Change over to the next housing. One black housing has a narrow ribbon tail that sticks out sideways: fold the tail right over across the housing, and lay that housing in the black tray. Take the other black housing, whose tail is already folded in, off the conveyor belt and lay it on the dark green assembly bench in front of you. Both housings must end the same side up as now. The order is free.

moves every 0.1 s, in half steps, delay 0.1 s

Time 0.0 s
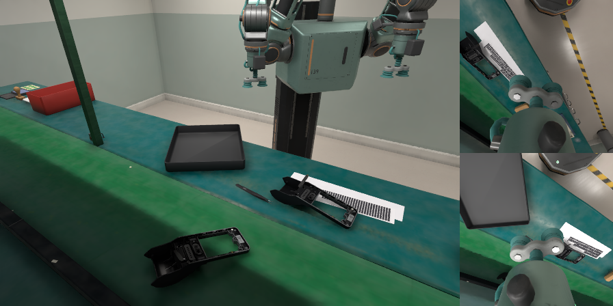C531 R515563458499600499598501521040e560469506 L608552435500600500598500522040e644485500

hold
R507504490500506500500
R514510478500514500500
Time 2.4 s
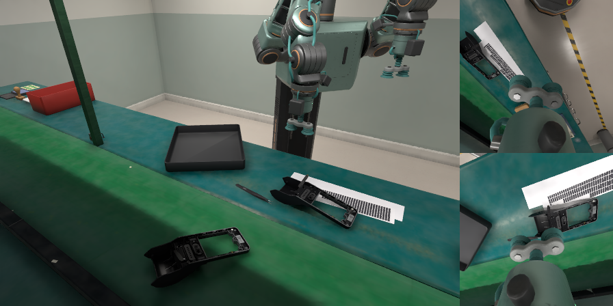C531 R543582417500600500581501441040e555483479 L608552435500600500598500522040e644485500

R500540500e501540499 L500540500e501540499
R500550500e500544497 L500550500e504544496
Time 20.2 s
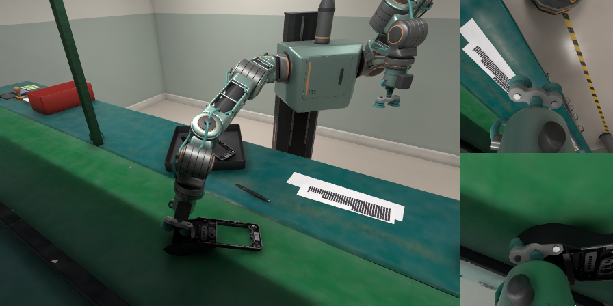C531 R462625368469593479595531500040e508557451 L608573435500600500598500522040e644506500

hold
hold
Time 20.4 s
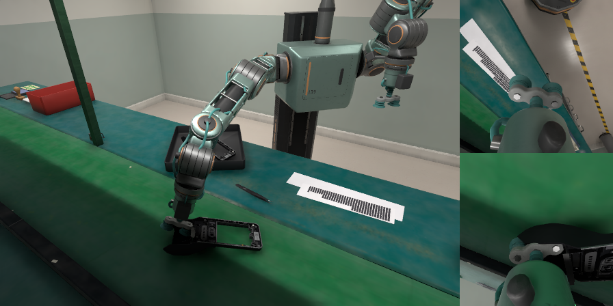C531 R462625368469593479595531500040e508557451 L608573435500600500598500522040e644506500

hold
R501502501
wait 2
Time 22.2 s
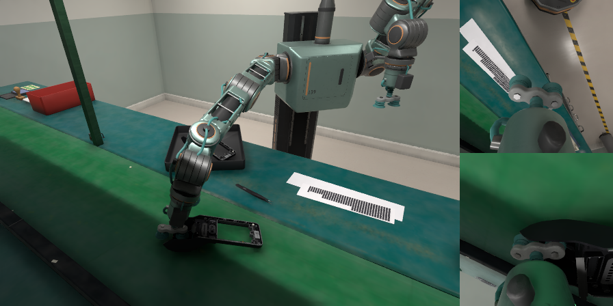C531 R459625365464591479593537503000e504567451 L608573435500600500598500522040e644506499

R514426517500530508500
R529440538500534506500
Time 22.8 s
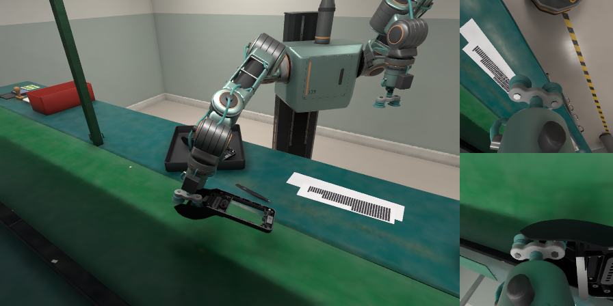C531 R469611380460591491589537472000e521540452 L608573435500600500598500522040e644506500

R561500594504536504500e576444523
R561500594506538503500e568450526
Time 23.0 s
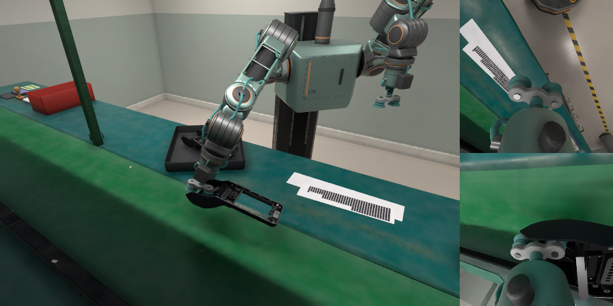C531 R476611390459591497585536461000e530531455 L608573435500600500598500522040e644506500

R561500594506538503500e559454529
R561500594506536503500e553458532
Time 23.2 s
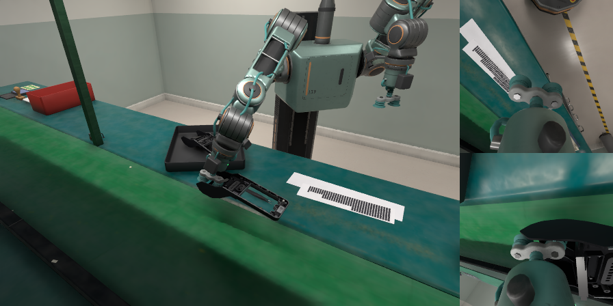C531 R482611400460592503579536450000e536525459 L608573435500600500598500522040e644506499

R561500594506536503500e548462532
R563502593506536503500e541462533
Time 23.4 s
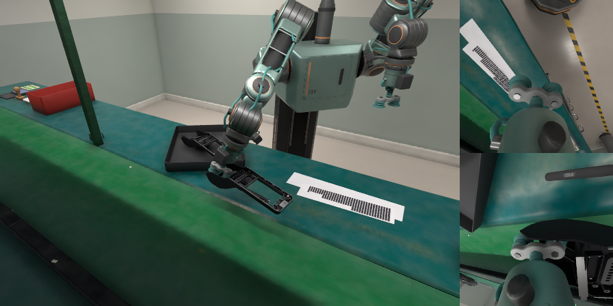C531 R489611410461592508572535440000e541519463 L608573435500600500598500522040e644506499

R563502593506536503500e536464534
R561500594506538503500e532466536
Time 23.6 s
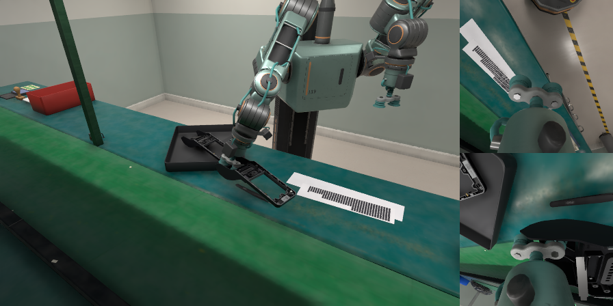C531 R495611420463592513564535431000e545514467 L608573435500600500598500522040e644506499

R561500594507538501500e525466537
R561500594507536501500e519468537
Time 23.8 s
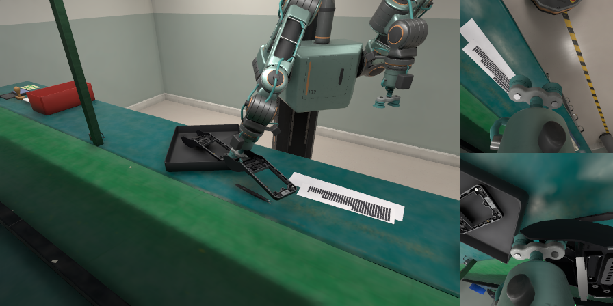C531 R502611430466592518554535423000e547510471 L608573435500600500598500522040e644506499

R563502593507536501500e514468537
R564502594507536499500e510470535
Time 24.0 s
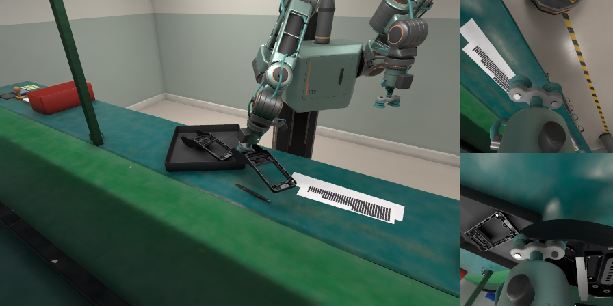C531 R508611440469592522544535417000e549505476 L608573435500600500598500522040e644506499

R561504591507536499500e504474533
R552516578508532500500e497486517
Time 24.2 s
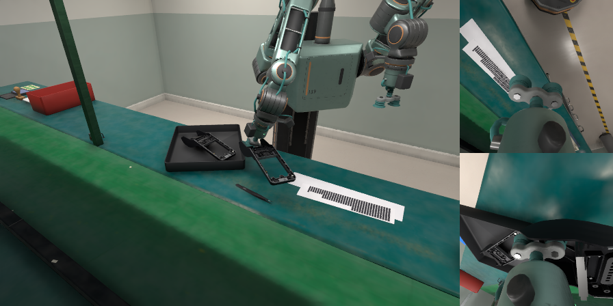C531 R515612451474593526533534412000e550501481 L608573435500600500598500522040e644506499

R542534563508526500500e494502494
R528550540506516500500e496520473
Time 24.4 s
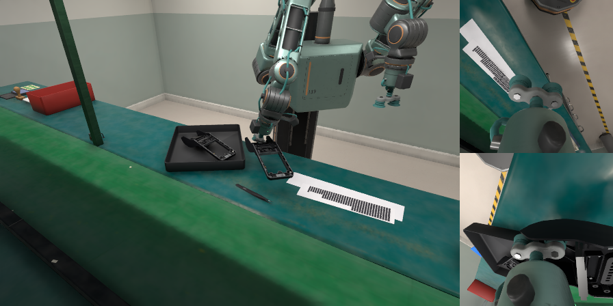C531 R520614459477593530523535409000e549499484 L608573435500600500598500522040e644506499

R515556521e500534460
R506546509e502534462
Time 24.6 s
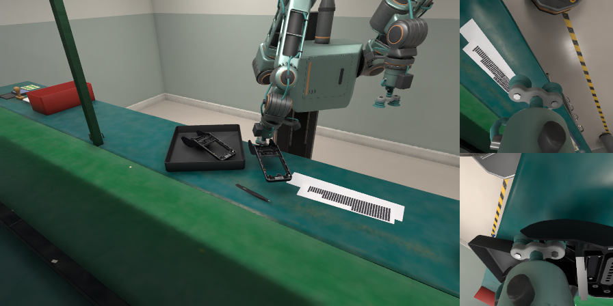C531 R523620462479593531519535408000e548500481 L608573435500600500598500522040e644506499

R501532504e502528470
R500522503e503522477
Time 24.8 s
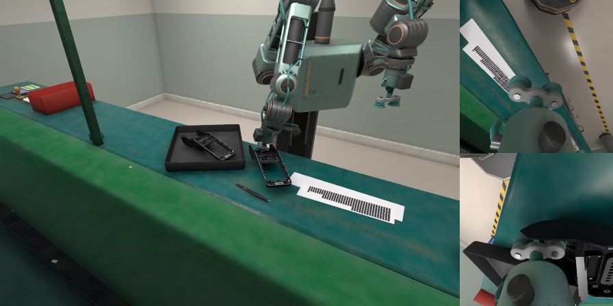C531 R523625463479593531519535408000e548503478 L608573435500600500598500522040e644506499

R500518500e503520480
R500510500507502501500e503514486
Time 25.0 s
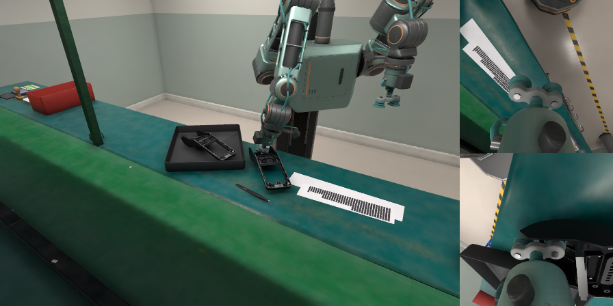C531 R523627463479593530519534408000e548505476 L608573435500600500598500522040e644506499

R500504500510502502500e501508493
hold
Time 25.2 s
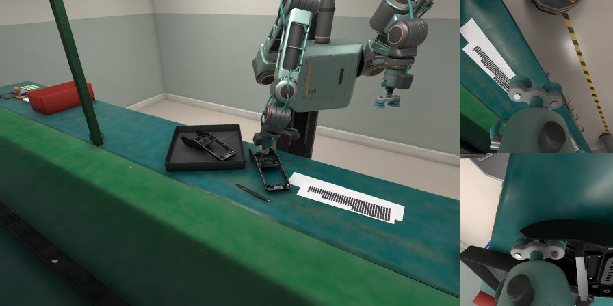C531 R523628463479593531518535408000e548506474 L608573435500600500598500522040e644506499

hold
R499500501508500503500
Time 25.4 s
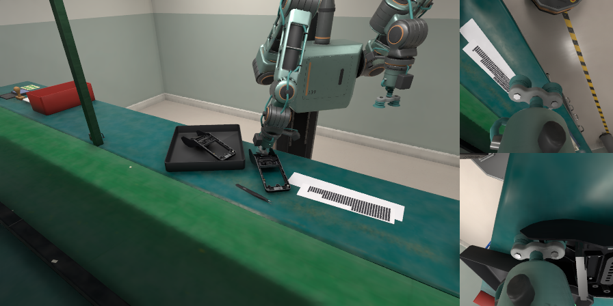C531 R523628463480593532518536408000e548507474 L608573435500600500598500522040e644506500

R500500500
R501500501503500500530
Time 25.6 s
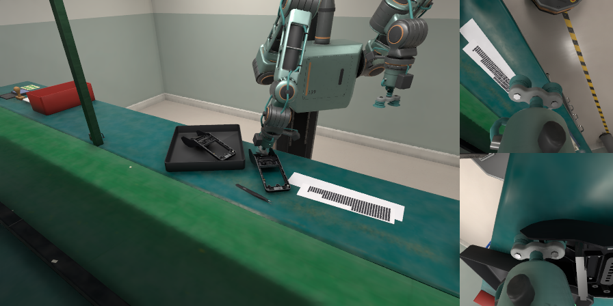C531 R523628463479592532518536409000e548507474 L608573435500600500598500522040e644506500

hold
R499500501
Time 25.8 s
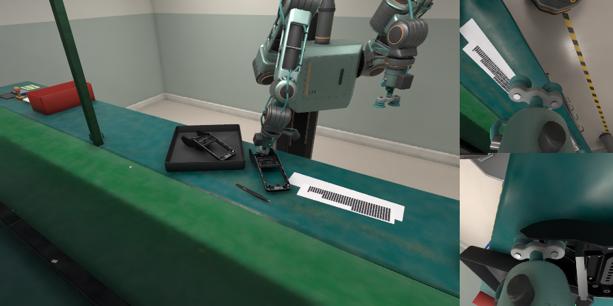C531 R523628463480593531518535408000e548506475 L608573435500600500598500522040e644506500

hold
hold
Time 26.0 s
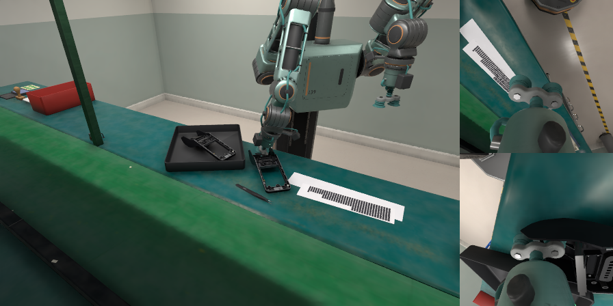C531 R523628463480592532518536409040e548507474 L608573435500600500598500522040e644506500

hold
R500500500
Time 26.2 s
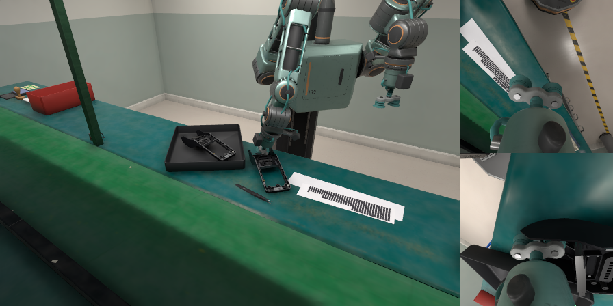C531 R523628463479592533518537409040e548507474 L608573435500600500598500522040e644506500

R500498500
R500488500
R500474500
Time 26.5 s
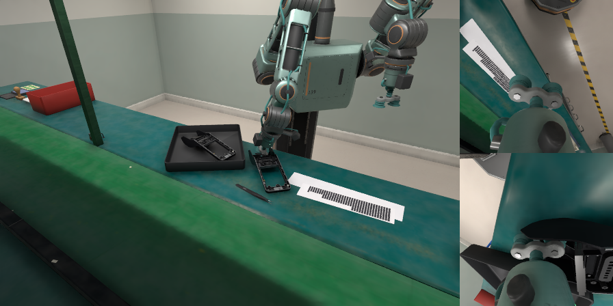C531 R523628463479592533518537409040e548507474 L608573435500600500598500522040e644506500

R500456500
R500436503
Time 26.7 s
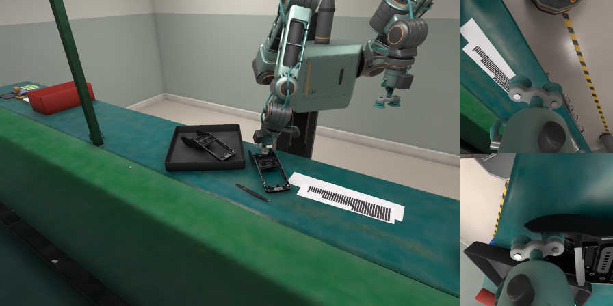C531 R523624463479592533518537409040e548505476 L608573435500600500598500522040e644506500

R501420507
R501410513
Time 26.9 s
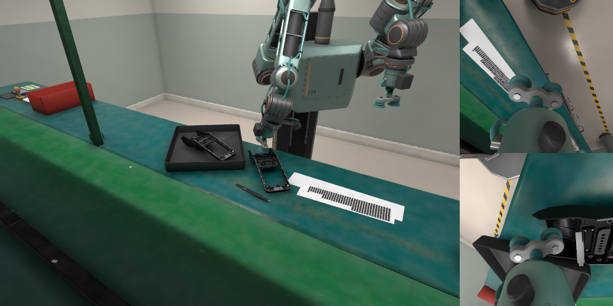C531 R523616463479592533518537409040e548500482 L608573435500600500598500522040e644506500

R503406517
R503410517e515458581
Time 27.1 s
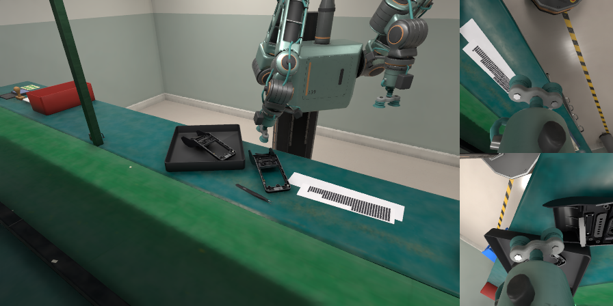C531 R523606465479592533518537409040e549494490 L608573435500600500598500522040e644506500

R501426513e515470567
R503446509
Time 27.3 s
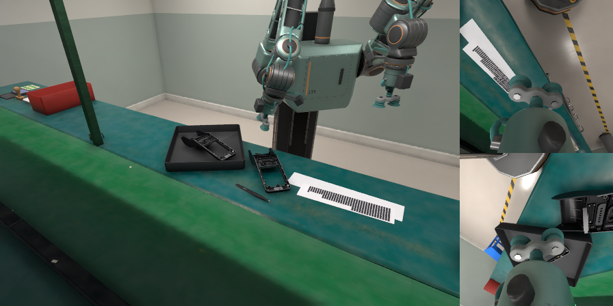C531 R523596467479592533518536409040e550489500 L608573435500600500598500522040e644506499

R501468504
hold
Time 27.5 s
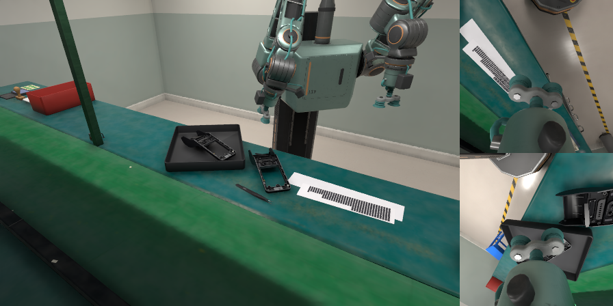C531 R524591468479592533518537409040e551487506 L608573435500600500598500522040e644506499

hold
R500500500
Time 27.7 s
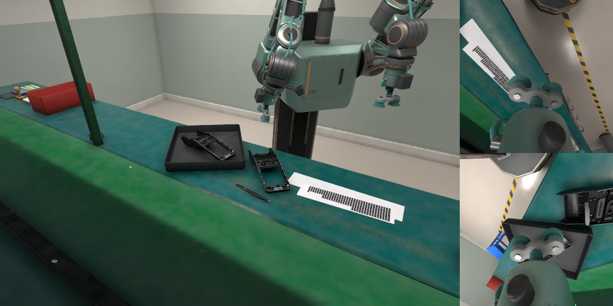C531 R524591468479592533518537409040e551487507 L608573435500600500598500522040e644506499

hold
hold
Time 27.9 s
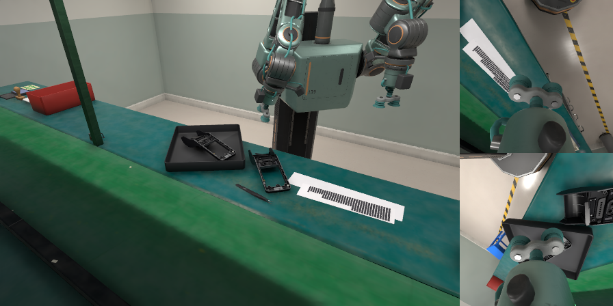C531 R524591468479592533518537409040e551487507 L608573435500600500598500522040e644506499

hold
hold
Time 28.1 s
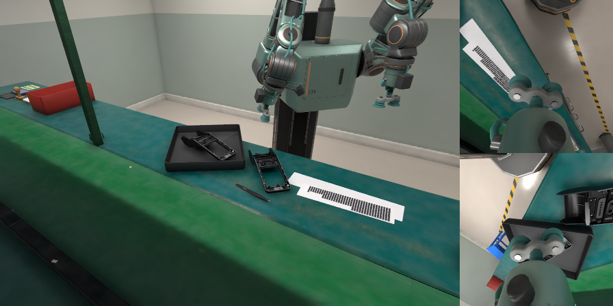C531 R524590468479592533518537409040e551487507 L608573435500600500598500522040e644506499

hold
hold
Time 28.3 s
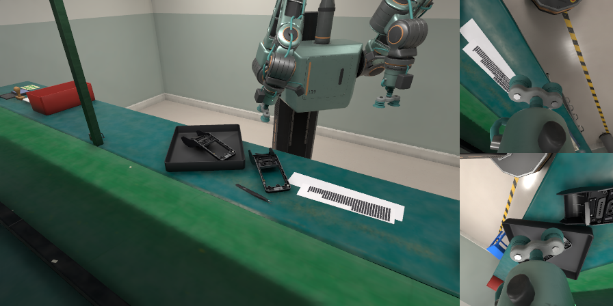C531 R524591468479592533518537409040e551487507 L608573435500600500598500522040e644506499

hold
hold
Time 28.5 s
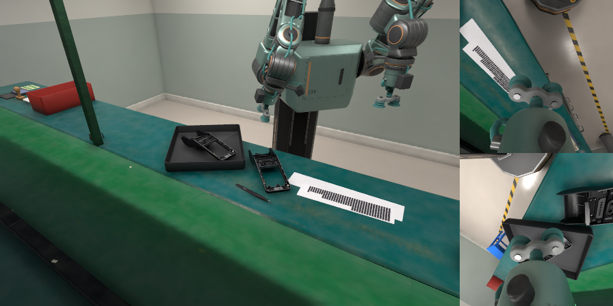C531 R524591468479592533518537409040e551487507 L608573435500600500598500522040e644506499

done
